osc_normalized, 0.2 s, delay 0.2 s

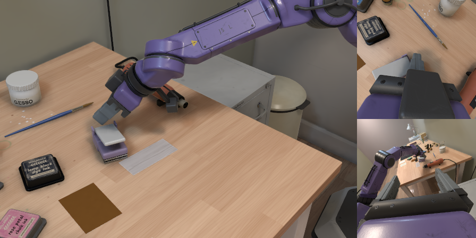R 408 30 288, 28 94 -18, 94 -31 -16, 94. L 660 619 52, 63 24 -74, 35 -94 -1, 0. Camera 96 1227 648, 42 -69 -59, -85 -53 1

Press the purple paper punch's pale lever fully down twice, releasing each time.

[0.000, 0.000, 0.000, 0.000, 0.000, 0.000, -1.00, 0.001, 0.002, -0.001, 0.000, 0.000, 0.000, 1.00]
